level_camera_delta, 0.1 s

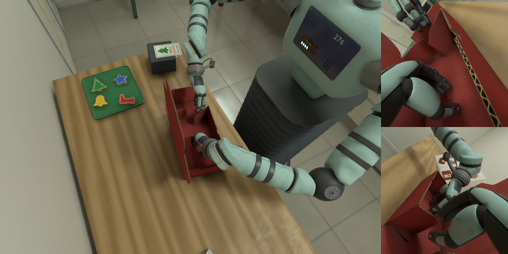R 58 677 463, -9 93 -36, 21 -34 -92, 26, tips 13 20 104, 18 58 105, 3 59 105. L 67 743 323, -10 99 0, 50 5 -86, 24, tips 13 -21 105, 18 -58 106, 4 -57 105. Base. Camera 759, 4 87 48, 100 -5 0

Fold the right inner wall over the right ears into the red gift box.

R479478536500501503499t500500500i500500500m500499500 L500507500501500500501t503501501i500500500m500500500
